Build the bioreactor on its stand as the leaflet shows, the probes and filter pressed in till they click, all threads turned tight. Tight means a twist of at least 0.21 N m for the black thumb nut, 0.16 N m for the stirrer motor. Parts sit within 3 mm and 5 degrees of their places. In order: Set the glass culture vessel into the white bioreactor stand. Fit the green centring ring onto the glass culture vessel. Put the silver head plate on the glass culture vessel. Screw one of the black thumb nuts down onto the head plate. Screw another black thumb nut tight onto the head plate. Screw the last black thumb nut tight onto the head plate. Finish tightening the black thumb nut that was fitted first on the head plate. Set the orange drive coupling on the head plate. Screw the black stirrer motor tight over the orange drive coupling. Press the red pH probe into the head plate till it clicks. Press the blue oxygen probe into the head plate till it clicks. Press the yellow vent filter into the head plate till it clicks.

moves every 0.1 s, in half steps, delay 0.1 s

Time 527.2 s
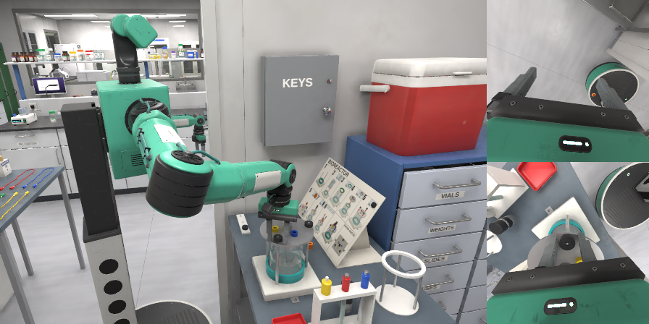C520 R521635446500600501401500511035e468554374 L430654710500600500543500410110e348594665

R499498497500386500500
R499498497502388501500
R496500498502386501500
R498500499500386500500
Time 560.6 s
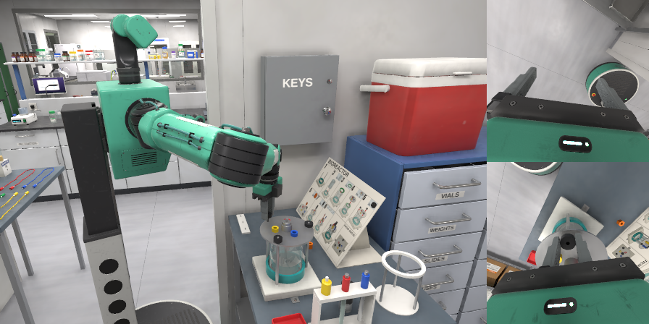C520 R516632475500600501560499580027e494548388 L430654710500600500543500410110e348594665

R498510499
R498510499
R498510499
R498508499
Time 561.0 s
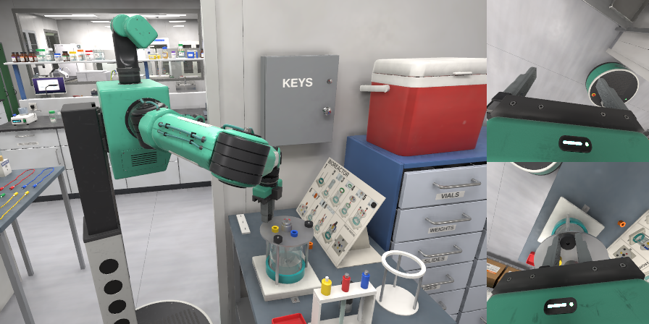C520 R516634475500600501561499580027e494549389 L430654710500600500543500410110e348594664

R496504498
hold
hold
R498498499
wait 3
R498502499500544500500
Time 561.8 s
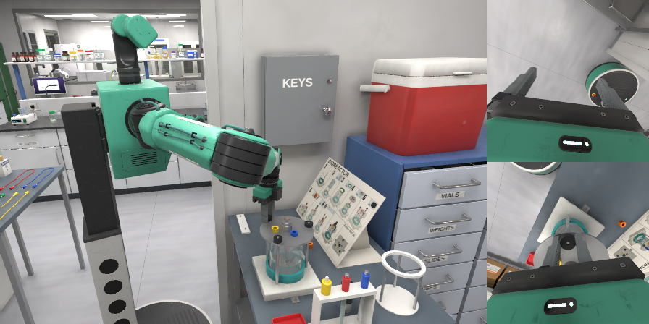C520 R516634475500600501561499580026e495549389 L430654710500600500543500410110e348594665

R496504498500588500500
R496504498502606501500
R496504498502608501500e499500502
R496504498500610500500
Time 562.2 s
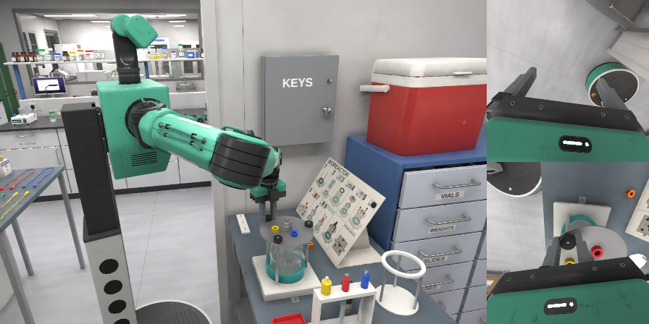C520 R516634475500600501597500523027e494550389 L430654710500600500543500410110e348594664

R496504498500610500500
R496504498501610498500
R496504498501610498500
R496504498502610501500e504500502
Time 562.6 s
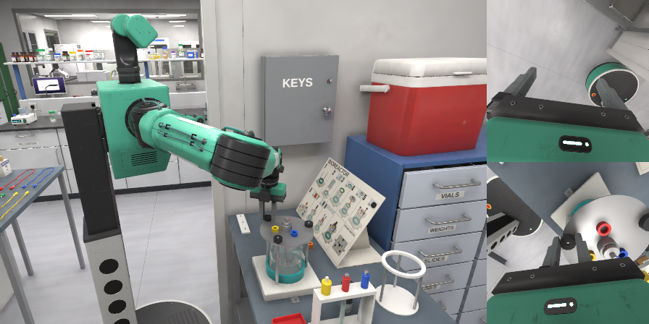C520 R516634475501600500585500447026e494550388 L430654710500600500543500410110e348594664

R496504498502610501500
R496504498500610500500
R496504498500610500500
R496504498500610500500e504498502 Le502502501
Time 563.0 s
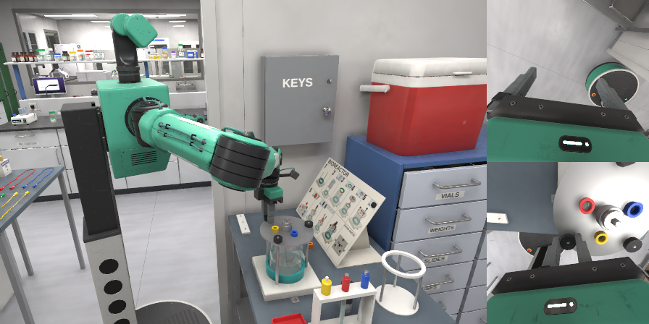C520 R516635475500600501523500403026e494551388 L430654710500600500543500410110e348594664

R496502498500610500500
R496502498502610501500
R496502498503610499500
R496502498501610498500
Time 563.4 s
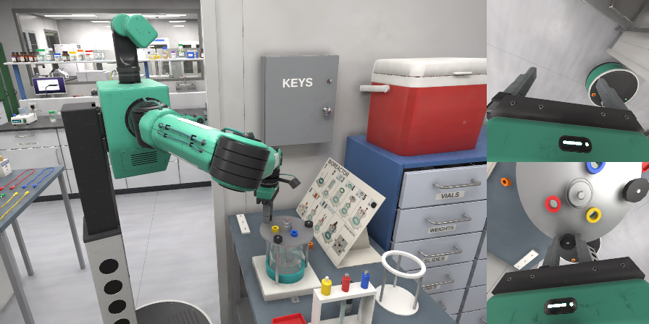C520 R516635475500600501447501415026e494551388 L430654710500600500543500410110e348594665

R496502498500610500500e507500504
R496502498502610501500
R496502498502606501500
R496502498502574501500
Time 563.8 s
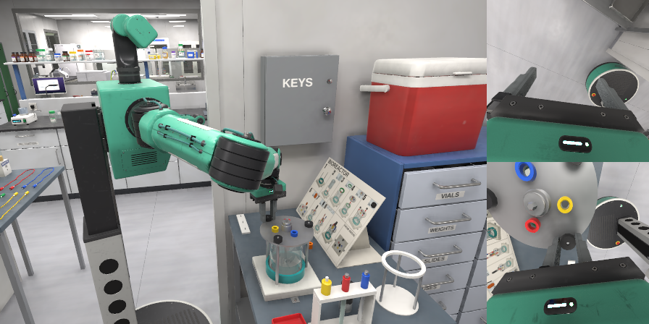C520 R516635475500600500403501476026e494551388 L430654710500600500543500410110e348594665

R496502498500530500510
R496502498500470500509
R496502498500422500500e505496503
R498500499500398500500
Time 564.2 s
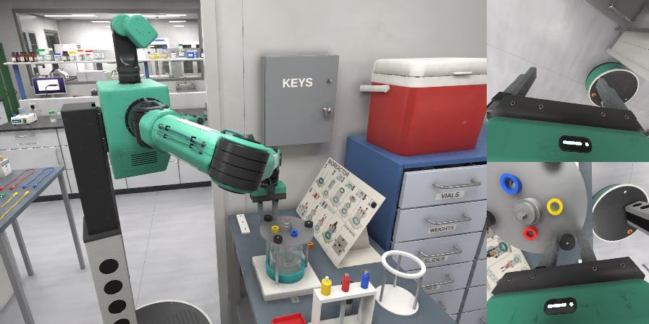C520 R516635475500600500407500464035e494551388 L430654710500600500543500410110e348594665

R500498500500392500500
R498498499500392500500
R499498497500394500500e505496503
R499500497500394500500
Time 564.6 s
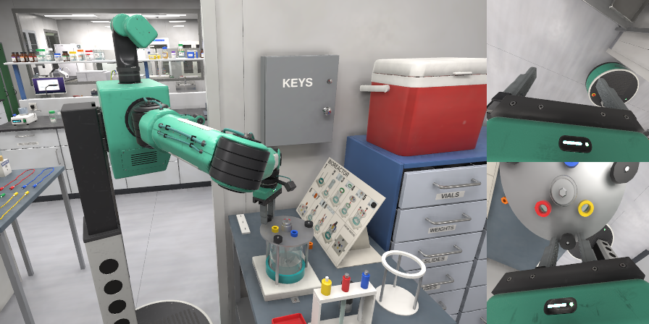C520 R516635475500600501459501409035e494551388 L430654710500600500543500410110e348594665

R498500499500394500500
R496500498500394500500
R499498497500392500500e505496503
R499498497500392500500
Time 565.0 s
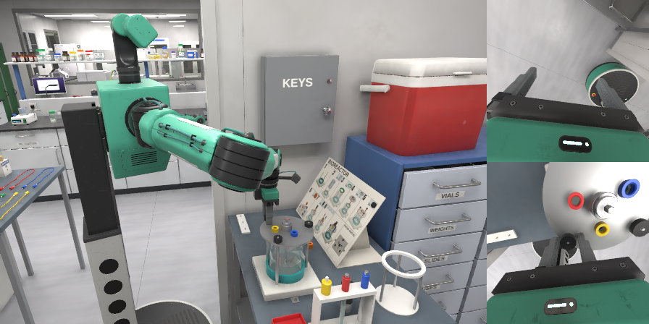C520 R516635475500600501534501406035e494550388 L430654710500600500543500410110e348594664

R498498499500394500500
R498500499498394499500
R499500497498392499500e504494505 Le502502501
R499500497500392500500
